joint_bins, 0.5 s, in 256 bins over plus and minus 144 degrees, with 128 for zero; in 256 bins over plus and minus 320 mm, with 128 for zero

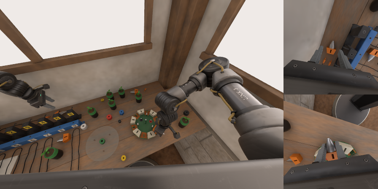R joints 86 13 -117 130 -70 -21 -25, 329 -132 908, 0 0 -100, -75 66 0, 29. L joints 99 66 -122 73 -56 13 37, 529 605 971, 20 -8 -98, -88 -45 -14, 50. Torso joints 829. Base. Head -3 50. Camera 127 -4 1520, 64 -3 -77, -5 -100 0

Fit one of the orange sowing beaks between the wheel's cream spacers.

128 128 128 128 128 128 128 62 127 128 128 127 130 128 127 116 128 128 128 128 128 128
